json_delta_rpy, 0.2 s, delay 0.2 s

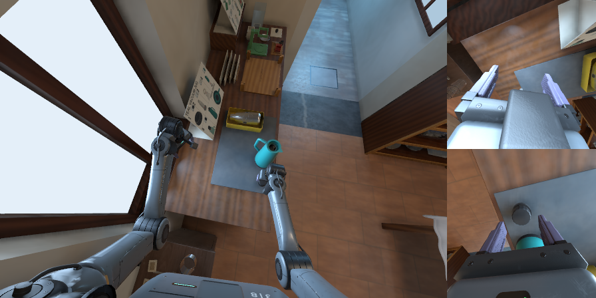R 415 -211 948, 0 0 -100, 10 99 0, 68. L 487 232 1146, 0 0 -100, 83 -56 0, 94. Base. Camera 216 6 1888, 36 4 -93, 11 -99 0

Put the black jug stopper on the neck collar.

{}
